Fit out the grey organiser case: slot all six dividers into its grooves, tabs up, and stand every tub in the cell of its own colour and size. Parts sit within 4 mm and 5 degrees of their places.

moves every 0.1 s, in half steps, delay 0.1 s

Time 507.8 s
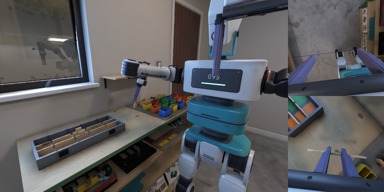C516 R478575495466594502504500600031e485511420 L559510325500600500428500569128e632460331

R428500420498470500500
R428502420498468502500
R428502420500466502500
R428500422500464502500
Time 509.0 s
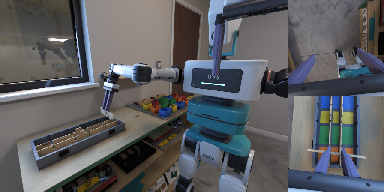C516 R435578448477594476432502573031e497515404 L559510325500600500428500569128e632460331

R482524482494488497500
R493530493494494497500
R498520500496498498500
hold
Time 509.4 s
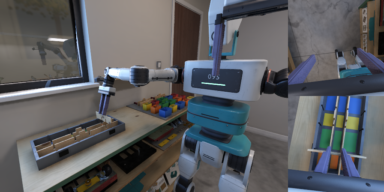C516 R433582446480594472429506570031e494517407 L559510325500600500428500569128e632460331

hold
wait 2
R500502498
R498504496
R498506496500502500500
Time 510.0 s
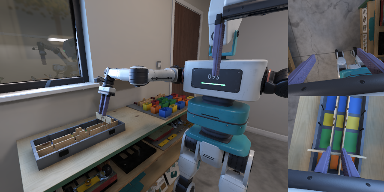C516 R433583446480594472429506570031e494518407 L559510325500600500428500569128e632460331

R498504498
R500506500
R500508500
R500510502
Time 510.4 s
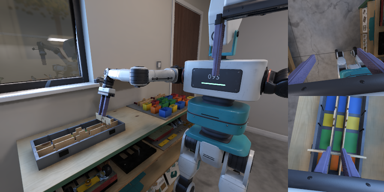C516 R433584446479594472430506571031e494518406 L559510325500600500428500569128e632460331

R500510502
R498508502
R498504502
R498504500
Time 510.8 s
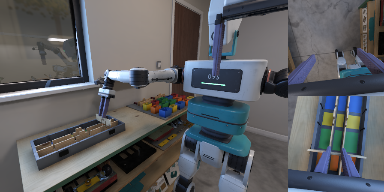C516 R433586446479594472430506571031e494519407 L559510325500600500428500569128e632460331

R500506500502500502500
R502508498506500505500
R504508496506500505500
R502508498504500504500
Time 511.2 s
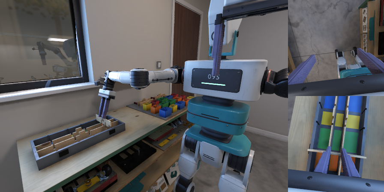C516 R433587446477594475429502571031e496521405 L559510325500600500428500569128e632460331

R500510500502500502500
R500510500
R500508500
R500506500
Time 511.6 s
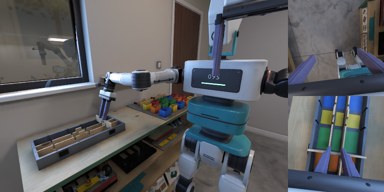C516 R433589446476594475429501571031e497522404 L559510325500600500428500569128e632460331

Re500496500
hold
hold
hold
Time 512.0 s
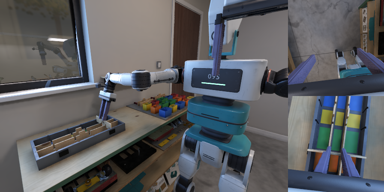C516 R433590446476594475429501571031e497522404 L559510325500600500428500569128e632460331

R500502500
R500504500
R500506500
R500510500
R500512500
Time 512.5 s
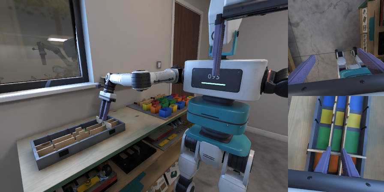C516 R433591446476594475429501571031e497523404 L559510325500600500428500569128e632460331

R500512500
R500510500
R500510500
R500512500
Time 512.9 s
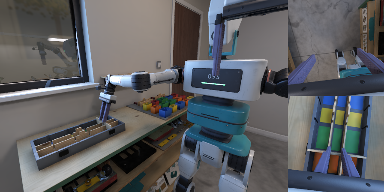C516 R433594446476594475429501571031e496524404 L559510325500600500428500569128e632460331

R500512500
R500510500
R500510500
R500508500
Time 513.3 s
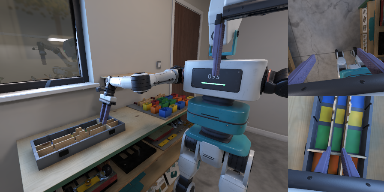C516 R433596446476594475429501571031e496525404 L559510325500600500428500569128e632460331

R500504500
hold
hold
R500502500500500500511
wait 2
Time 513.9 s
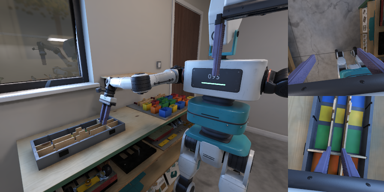C516 R433597446476594475429500571031e496526404 L559510325500600500428500569128e632460331

hold
hold
hold
R502492502
R505476507
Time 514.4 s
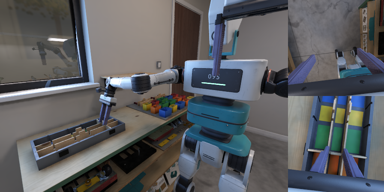C516 R433595446476594476429500571042e496525404 L559511325500600500428500569128e632460331

R514460516500502500500
R525452527500506500500e498468504
R538460542498514502500
R548478557498524502500
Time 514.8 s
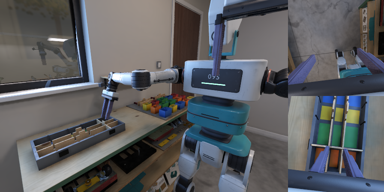C516 R439587452474594477434500575042e496520404 L559511325500600500428500569128e632460331

R557494568498530502504
R562498577498534502500
R566498581500536502500
R566496581500534502500e475494530
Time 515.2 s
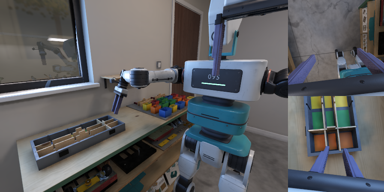C516 R454586471466593484457500591046e494520407 L559510325500600500428500569128e632460331

R566496581500534500500e470490539
R566498581500534500500
R568500582500534502500
R566498583500534502500
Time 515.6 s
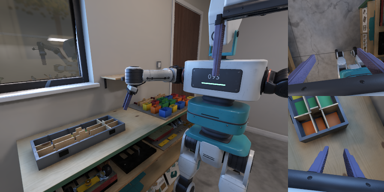C516 R469585489461592493483500598046e486518417 L559511325500600500428500569128e632460331

R566498583500532502500
R566498583500532502500
R566498583500532502500
R566500583502532502500
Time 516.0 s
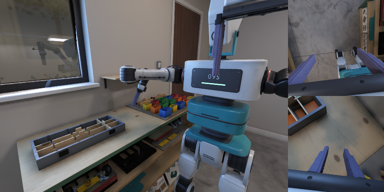C516 R482585505459591501504501600046e477518437 L559510325500600500428500569128e632460331

R567500585502532502500
R567498585500532502500
R565500585502532500500
R563500585502530500500
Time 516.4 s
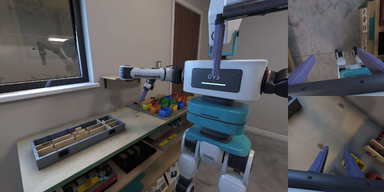C516 R499585526459590513531500595046e474518461 L559510325500600500428500569128e632460331

R563500585502530502500
R563500587502528502500
R561500589502524500500
R559500589502524500500
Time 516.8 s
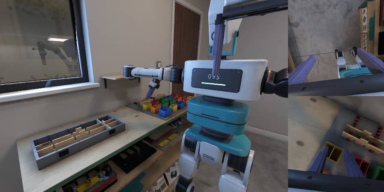C516 R511585543461590521548501588046e478519483 L559510325500600500428500569128e632460331

R557502590502522502500
R555502592502520502500
R553500592502518500500
R551500592504516500500
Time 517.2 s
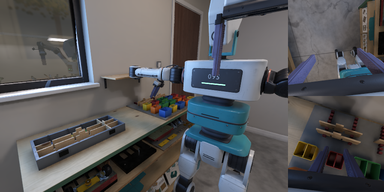C516 R523585563463589527560501580046e487521502 L559510325500600500428500569128e632460331

R550502594504514500500
R548502596502512500500
R546502595502510500500
R542502597502508500500
